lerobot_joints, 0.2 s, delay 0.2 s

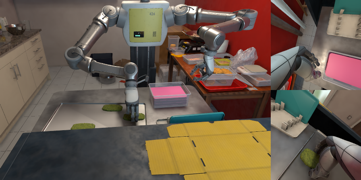R joints 50 41 -77 110 18 -78 89, 620 -100 20, 2 0 -100, 100 -3 2, 61, tips 12 10 134, 26 87 135, 7 87 135, -11 43 71. L joints 59 76 -63 131 94 -82 119, 462 245 163, -47 -54 -69, -39 -58 72, 16, tips 16 -35 135, 26 -67 135, 7 -67 136, -11 -44 71. Torso joints 841. Base. Camera 1420 -132 614, -87 4 -48, 5 100 -1
{"right_j1.pos": 49.6, "right_j2.pos": 40.6, "right_j3.pos": -76.6, "right_j4.pos": 110.2, "right_j5.pos": 17.7, "right_j6.pos": -77.6, "right_j7.pos": 89.2, "right_grip.pos": 59, "right_thumb_x.pos": 11.9, "right_thumb_y.pos": 10.0, "right_thumb_z.pos": 134.1, "right_index_x.pos": 25.7, "right_index_y.pos": 87.2, "right_index_z.pos": 135.3, "right_middle_x.pos": 7.1, "right_middle_y.pos": 87.3, "right_middle_z.pos": 135.4, "right_ring_x.pos": -10.6, "right_ring_y.pos": 43.4, "right_ring_z.pos": 71.5, "left_j1.pos": 58.5, "left_j2.pos": 76.5, "left_j3.pos": -62.7, "left_j4.pos": 131.1, "left_j5.pos": 93.8, "left_j6.pos": -82.4, "left_j7.pos": 118.9, "left_grip.pos": 16, "left_thumb_x.pos": 15.9, "left_thumb_y.pos": -34.7, "left_thumb_z.pos": 134.6, "left_index_x.pos": 25.7, "left_index_y.pos": -66.7, "left_index_z.pos": 135.5, "left_middle_x.pos": 6.9, "left_middle_y.pos": -67.2, "left_middle_z.pos": 135.7, "left_ring_x.pos": -10.8, "left_ring_y.pos": -43.6, "left_ring_z.pos": 70.9, "t1.pos": 840.6, "forward.pos": 0.0, "left.pos": 0.0, "turn_left.pos": 0.0}

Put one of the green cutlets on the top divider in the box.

{"right_j1.pos": 49.4, "right_j2.pos": 40.5, "right_j3.pos": -76.7, "right_j4.pos": 109.9, "right_j5.pos": 17.6, "right_j6.pos": -77.4, "right_j7.pos": 89.2, "right_grip.pos": 42, "right_thumb_x.pos": 12.8, "right_thumb_y.pos": 13.1, "right_thumb_z.pos": 134.1, "right_index_x.pos": 25.8, "right_index_y.pos": 83.7, "right_index_z.pos": 135.4, "right_middle_x.pos": 7.1, "right_middle_y.pos": 84.3, "right_middle_z.pos": 135.4, "right_ring_x.pos": -10.6, "right_ring_y.pos": 43.5, "right_ring_z.pos": 71.5, "left_j1.pos": 58.5, "left_j2.pos": 76.4, "left_j3.pos": -62.7, "left_j4.pos": 131.0, "left_j5.pos": 93.8, "left_j6.pos": -82.5, "left_j7.pos": 118.8, "left_grip.pos": 16, "left_thumb_x.pos": 16.3, "left_thumb_y.pos": -34.7, "left_thumb_z.pos": 134.7, "left_index_x.pos": 25.6, "left_index_y.pos": -66.8, "left_index_z.pos": 135.5, "left_middle_x.pos": 7.5, "left_middle_y.pos": -67.3, "left_middle_z.pos": 135.7, "left_ring_x.pos": -10.8, "left_ring_y.pos": -43.6, "left_ring_z.pos": 70.7, "t1.pos": 840.6, "forward.pos": -0.1, "left.pos": -0.2, "turn_left.pos": 0.0}
